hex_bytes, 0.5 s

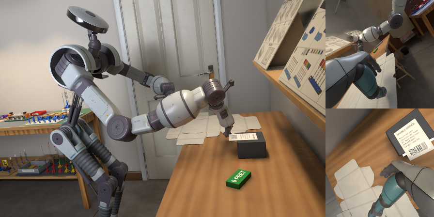R 238 387 1261, -5 38 93, 37 87 -33, 119, tips 21 -14 152, 30 124 155, 6 130 154. L 29 447 1590, 21 92 -34, -8 36 93, 53, tips 21 -23 153, 29 -99 155, 6 -93 154. Base. Camera 495, -3 23 97, 99 13 0

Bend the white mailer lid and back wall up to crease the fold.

9258BD8A69C0A609680008008008008008008008008008008678D6A188008008009288028018008008157FE8007F6800800800800
